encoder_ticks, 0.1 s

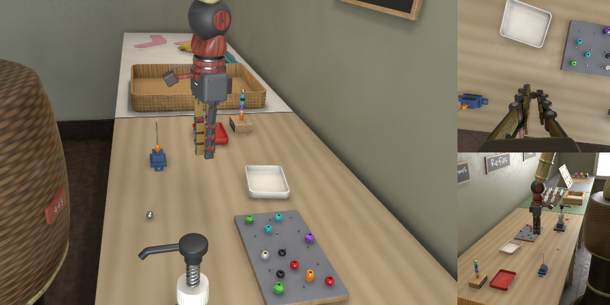R joints -36 24 41 99 -3 16 14, 414 279 140, 1 -1 -100, 42 -91 1, 12. Torso joints 411. Camera 471 -476 531, -1 88 -47, 100 4 5
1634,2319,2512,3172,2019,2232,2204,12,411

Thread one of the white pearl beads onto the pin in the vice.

1564,2298,2506,3188,2055,2243,2308,0,411
